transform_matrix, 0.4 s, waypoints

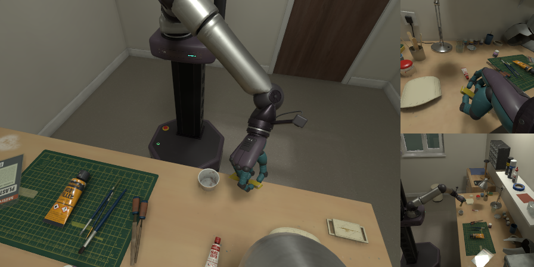R 623 383 126, 32 33 -89, 78 -62 5, 9, tips 18 30 107, 18 63 108, 6 45 62, -10 43 56, -22 42 51. Camera 928 297 632, -66 -14 -73, -23 97 1
matrix: 0.536 0.780 0.324 0.623 0.706 -0.624 0.334 0.383 0.463 0.050 -0.885 0.126; gripper: 0.009; thumb: 0.018 0.030 0.107; index: 0.018 0.063 0.108; middle: 0.006 0.045 0.062; ring: -0.010 0.043 0.056; little: -0.022 0.042 0.051

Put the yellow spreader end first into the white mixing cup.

matrix: 0.510 0.657 0.555 0.619 0.443 -0.754 0.485 0.289 0.737 -0.001 -0.676 0.141; gripper: 0.000; thumb: 0.019 0.036 0.104; index: 0.019 0.056 0.105; middle: 0.006 0.044 0.063; ring: -0.011 0.043 0.056
